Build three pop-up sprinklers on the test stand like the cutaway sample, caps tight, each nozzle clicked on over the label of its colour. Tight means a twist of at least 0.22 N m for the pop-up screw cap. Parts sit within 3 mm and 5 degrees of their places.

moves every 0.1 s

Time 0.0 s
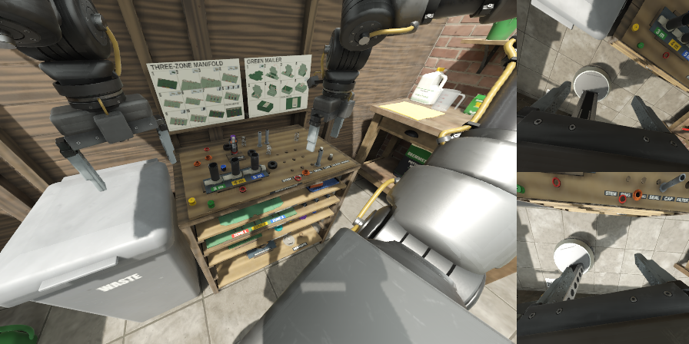C539 R550565359500600500576500565110e598488317 L447556314500600500576500565110e442478241

hold
R500498500 L500498500
R500493500e500493500 L500493500e500493500
R500485499e500485500 L500485500e500485500
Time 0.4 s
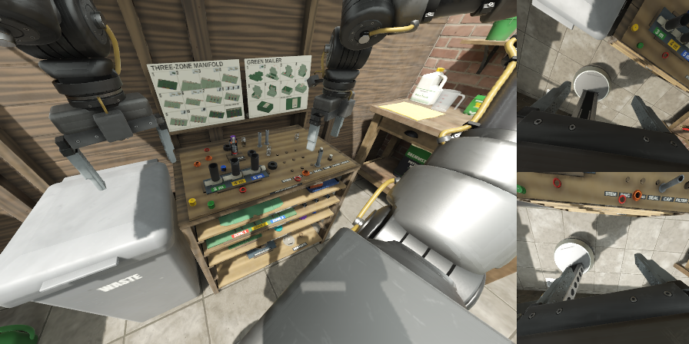C539 R550565359500600500576500565110e598489316 L447555314500600500576500565110e442479241

R500479499e500480500 L500479499e500479500
R500474499e499477498 L500474499e501478499
R500475500e499477498 L500475499e501478499
R500476500e499477499 L500476500e501478499
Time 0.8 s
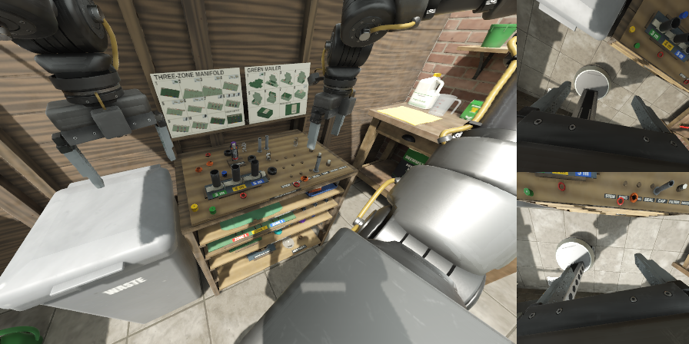C539 R550564359500600500576500565110e598488316 L447554314500600500576500565110e443479241

R500479500e500479500 L499479500e500479500
R500479500e500479500 L499479500e499479500
R500480500e500480501 L500480500e499479500
R500479500e500479500 L500479500e500479500
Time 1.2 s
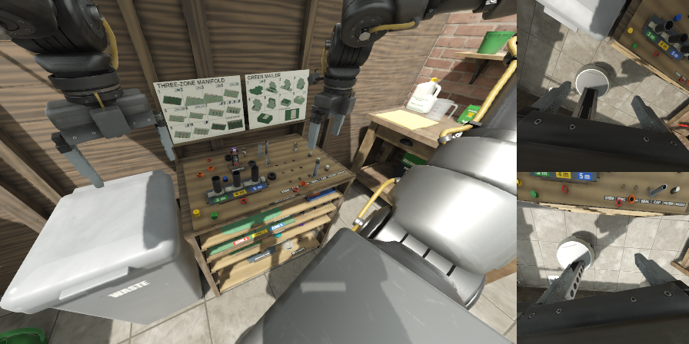C539 R550564359500600500576500565110e598488316 L447554314500600500576500565110e443479240

R500479499e500479500 L500479499e500479500
R500479499e500479500 L500479499e500479500
R499479500e500479501 L500480500e500479500
R499482500e501481502 L500483500e499480501
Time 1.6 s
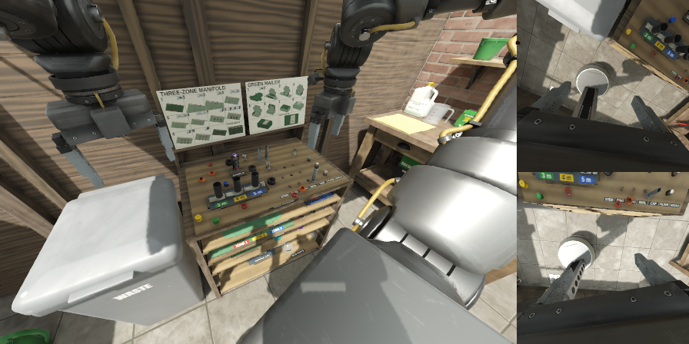C539 R550564359500600500576500565110e597488316 L447554314500600500576500565110e443479241

R500487500e502484503 L500487500e498482502
Re502492502 Le498490501
R500499500
hold
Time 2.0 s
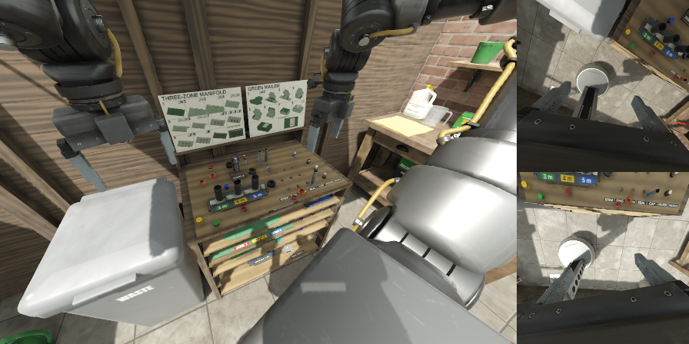C539 R550566359500600500576500565110e598488317 L447556314500600500576500565110e442478241

hold
hold
L498497498500497500500
L496497496500494500500
L487501488500490500500
